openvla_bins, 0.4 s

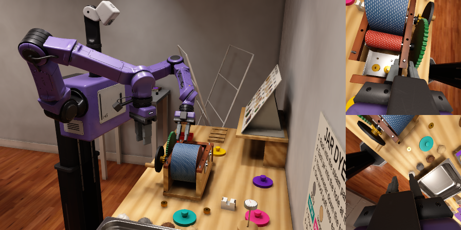R -102 83 1077, 0 95 32, 64 24 -73, 32. L 42 106 1417, -16 94 -29, -96 -9 25, 26. Base. Camera 695, 0 -95 -32

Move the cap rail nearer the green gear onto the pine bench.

128 128 128 128 128 128 86 128 128 128 128 130 129 1 128 128 128
